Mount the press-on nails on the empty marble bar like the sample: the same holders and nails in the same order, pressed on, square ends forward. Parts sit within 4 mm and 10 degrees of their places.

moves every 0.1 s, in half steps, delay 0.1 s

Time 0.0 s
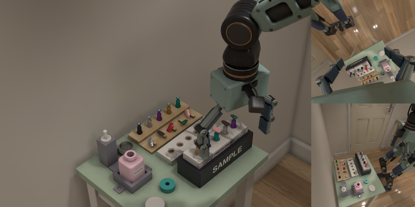C539 R535680440500600500412500452138e604563412

hold
B505499500
B518496500
B533493500
B544491500
B545490500
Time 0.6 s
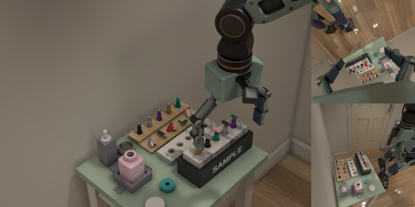C539 R532680450499600501412500452138e602563419

B536492500
B520495500
hold
hold
hold
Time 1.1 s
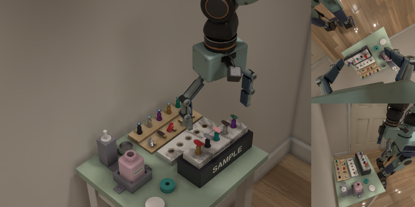C539 R529680463500600500412500452138e598563435

hold
hold
hold
R487502515500498500479
R470504534500496500460
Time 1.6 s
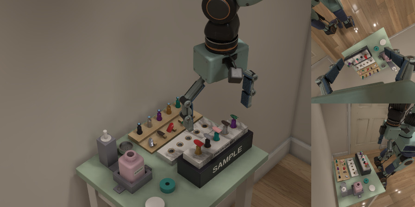C539 R528680463500600500412500452138e598563434

R452510554500494500460
R440514567500490502460
R435520574502488502460
R435526574502488502460
R433532574502488502461
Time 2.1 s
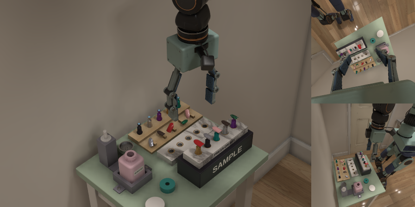C539 R512685481500600501417500444077e580573443

R435534574502488502460
R435538572503488504469
R436542570503488504475
R440548569503488504500
R442554565503488504500
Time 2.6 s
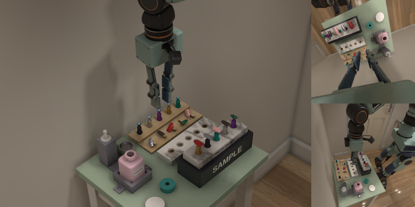C539 R497694499499600502423500436023e566586453

R445562560501490504500
R450570555501490504500
R460578545
R470578533502498502500
R481566518
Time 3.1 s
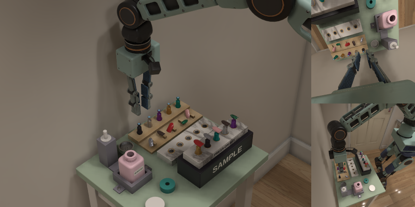C539 R484713514498600502429500430023e554608466

R491546506
R498522500
hold
hold
hold
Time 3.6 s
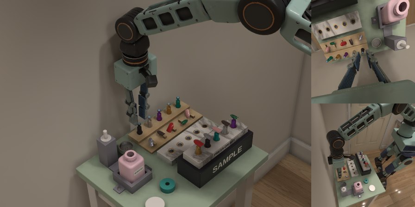C539 R482721515498600503429500430023e551616468

hold
R502522502
R503544504
R503550504
R500542502
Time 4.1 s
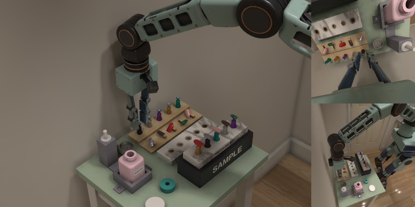C539 R483728516498600503429500430023e550619469

R500524500
R500508500
hold
R500500500500500500477
hold
hold
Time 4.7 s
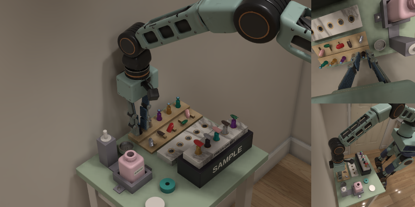C539 R483732516497600503429500430018e549622470

hold
hold
hold
R500496500
R500480500
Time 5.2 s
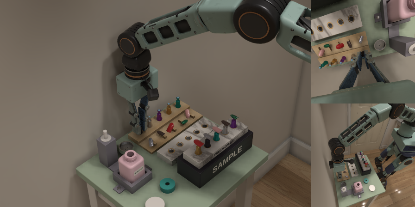C539 R483732516497600503429500430011e549622470

R506462499
R528454486
R556460473
R576474460e535410469
R585490457e535420469
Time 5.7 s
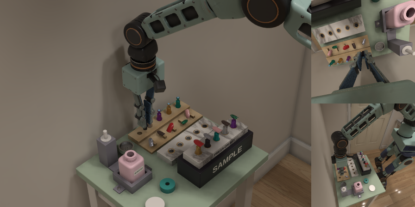C539 R489723513497600503429500430011e553610467

R586506458
R578516462
R554524473
R526526487
R511520494
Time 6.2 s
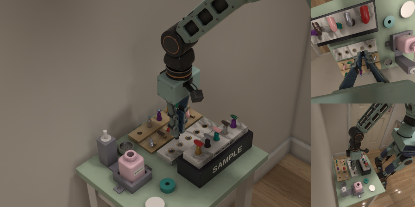C539 R509725503497600503429500430011e561594461

hold
R500500500
hold
hold
R500502500500498500500
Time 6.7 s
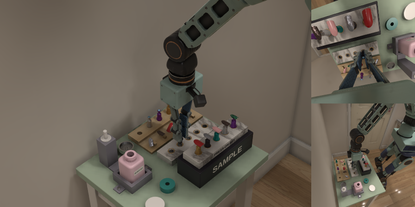C539 R510727502497600503429500430011e561595462

R500506500
R498514500
R498524500
R500522500
R500512500
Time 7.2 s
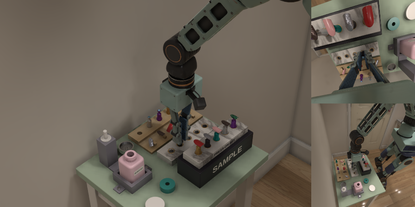C539 R510730502498600502430500429011e560597463

R500504500
hold
hold
R500500500500500500510
hold
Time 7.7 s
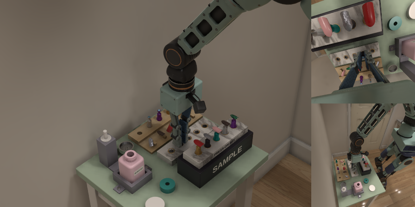C539 R510732502497600503430500429011e559598463

hold
hold
R500498500
R500484500
R500466500
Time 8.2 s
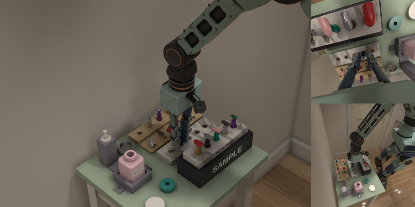C539 R510732502497600503430500429021e559598463

R486448513
R469440531
R451452551
R437472564500500500503
R432496569
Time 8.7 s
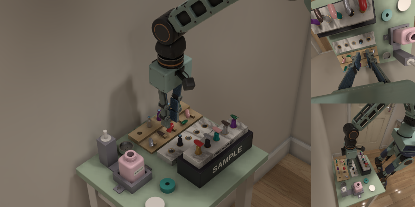C539 R500718512497600503430500429022e559599465

R436512566
R454524546
R474530524
R489522508
hold
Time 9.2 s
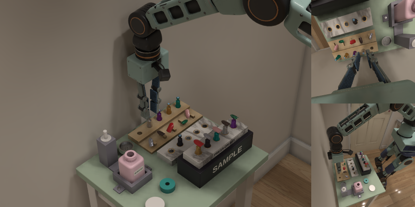C539 R490723522498600502430500429024e554614472

hold
R500500500
hold
R500514502
R500532502
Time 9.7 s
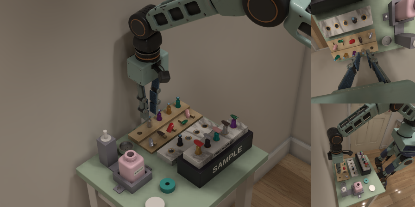C539 R489724522497600503430500429024e554615472

R498540502
R498534500
R500522500
hold
hold
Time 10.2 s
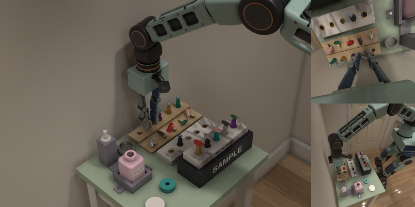C539 R489732523497600503430500429024e552620473

R500500500500502500476
hold
hold
hold
hold
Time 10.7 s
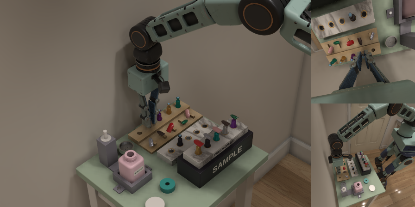C539 R489732523497600503429500430011e552620473

hold
R502498500
R502484500
R502464500
R527454493
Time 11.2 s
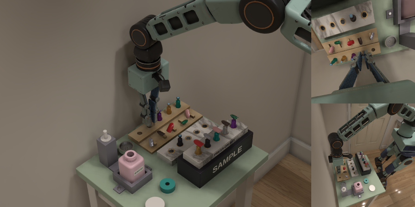C539 R490730523497600503429500430011e552619473

R560458484
R585470477
R595486475
R599504474
R595514475
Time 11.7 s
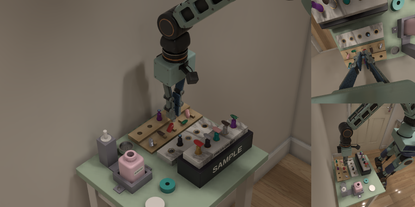C539 R509722518496600503429500430011e562599469

R569522480
R538526488
R517522495
hold
hold
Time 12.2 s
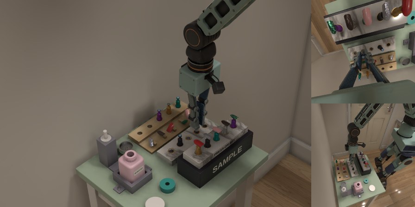C539 R522727514497600503429500430011e567593470

hold
R498504500500498500500
R498508500
R498518500
R500524500
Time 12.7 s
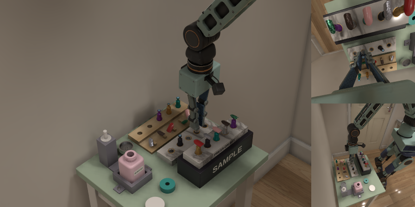C539 R522728514497600503430500429011e567594470

R500520500
R500510500
R500504500
hold
hold
R500504500500500500510
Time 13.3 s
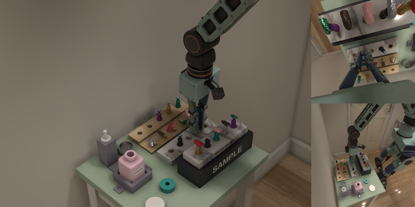C539 R522732514497600503430500429011e565596471

hold
hold
hold
R500486500
R500464500
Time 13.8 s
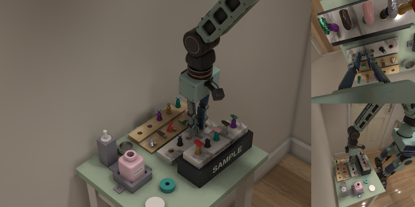C539 R522732514497600503430500429021e565596471

R498444509
R490434522
R482440544e508494498
R474456566
R467476580
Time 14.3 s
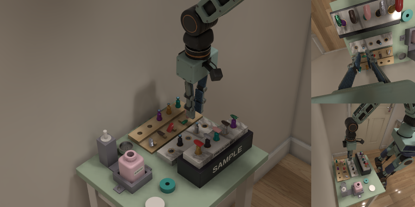C539 R519717521497600503430500429021e568593470

R466494586
R469512580
R473530569
R479538549
R489538525
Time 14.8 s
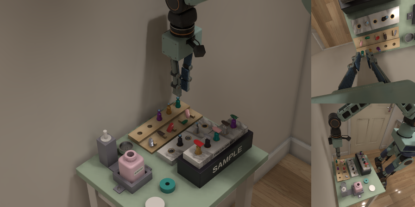C539 R511719542498600502430500429021e564610482

R497526507
R500512500
hold
hold
hold
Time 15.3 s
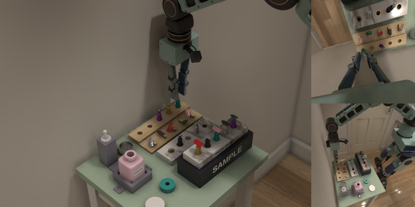C539 R510724543497600503430500429021e563612483

R500518500
R500536502
R500540502
R500532502
R500520500
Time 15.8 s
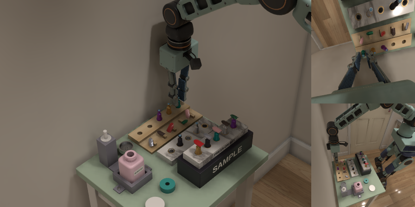C539 R510731544497600503430500429021e562616484

hold
hold
R500500498500500500479
hold
hold
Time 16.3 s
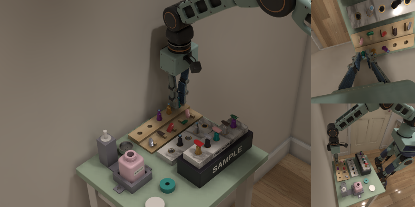C539 R510732543497600503430500429012e562617485

hold
hold
hold
R500496500
R500478500
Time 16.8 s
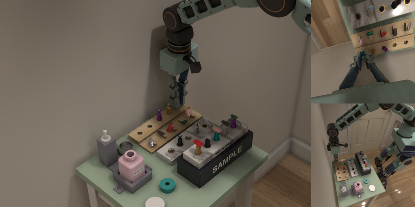C539 R510732543497600503430500429011e562617485

R501460494
R507456464
R513462430
R516474405
R518490394
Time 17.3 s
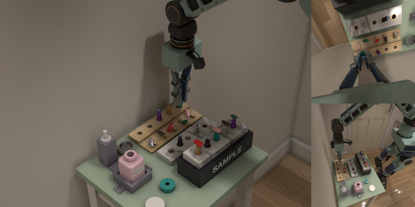C539 R512723533497600503429500429011e564606479

R518506394
R515514403
R511522431
R506528460
R503520485
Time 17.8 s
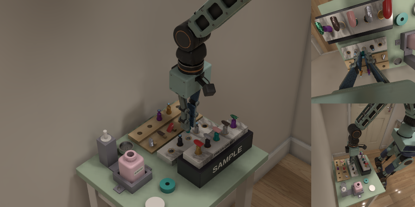C539 R516726509497600504430500429011e565593466

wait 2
R500500500
hold
R500502500
R498506500
R498516500
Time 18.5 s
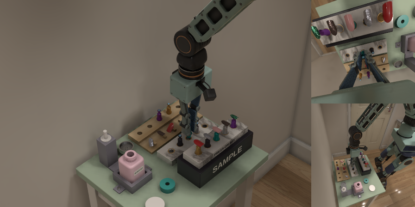C539 R516728508497600503430500429011e564594466

R498524500
R500520500
R500510500
R500504500
hold
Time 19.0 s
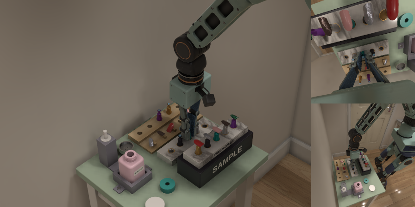C539 R516732508497600503430500429011e562597467

hold
R500502500500500500510
hold
hold
hold
R500490500
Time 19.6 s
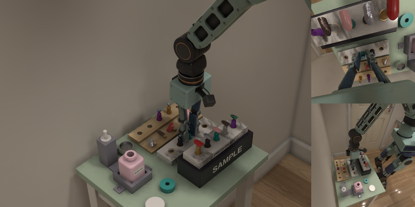C539 R516732508497600503430500429021e562597467

R500472500
R492452510
R476440525
R458448545
R443466562
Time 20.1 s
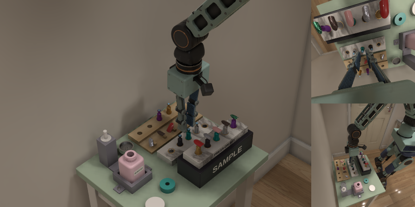C539 R513723511497600503430500429021e565594466

R435488572500502500503
R438508569
R450520555
R470530533
R486526513
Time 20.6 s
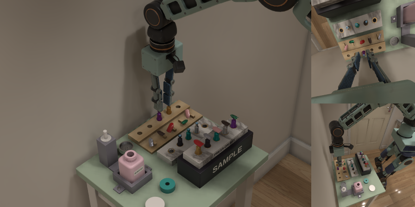C539 R497721528498600502429500430024e557612475

R496512503
hold
hold
hold
R500518500
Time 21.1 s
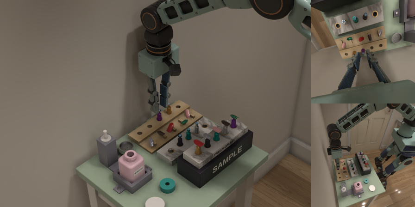C539 R497724529497600503429500430024e557613476

R498536502
R498540502
R500532502
R500518500
hold
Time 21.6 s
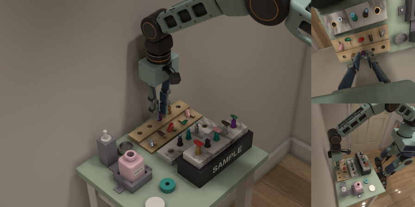C539 R496731530497600503429500430024e556617477

hold
R500500500500498500476
hold
hold
hold
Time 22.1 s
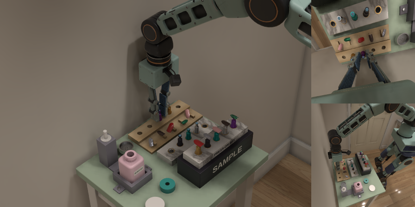C539 R496732530497600503430500429016e556618477

hold
hold
R502496500
R502480500
R506462499e505472487
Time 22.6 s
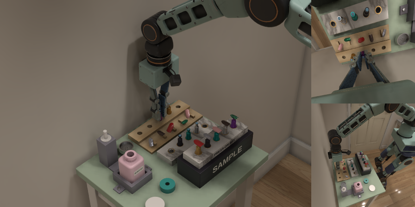C539 R496732530497600503430500429011e556618477

R531454490
R561460480
R587474475
R598490472
R596506471
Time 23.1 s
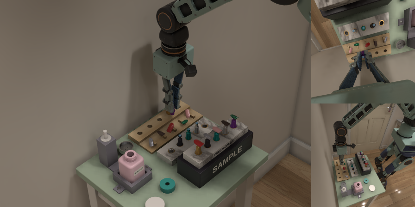C539 R508722526496600504430500429011e562602473

R589514474
R562524482
R533528489
R513520495
hold
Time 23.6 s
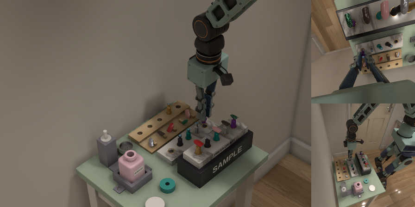C539 R528727520497600503430500429011e570593473

hold
hold
R498504500
R498508500
R498518498
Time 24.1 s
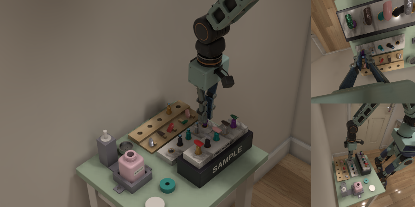C539 R528728520497600503430500429011e570593473

R498524500
R498520500
R500510500
R500506500
hold
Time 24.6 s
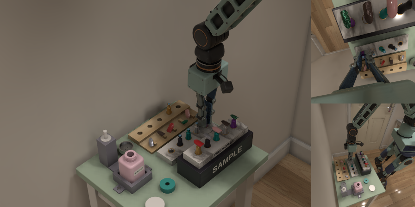C539 R528732520497600503430500429011e568596474

hold
R500506500500502500510
hold
R500506500500500500500
hold
R500488500
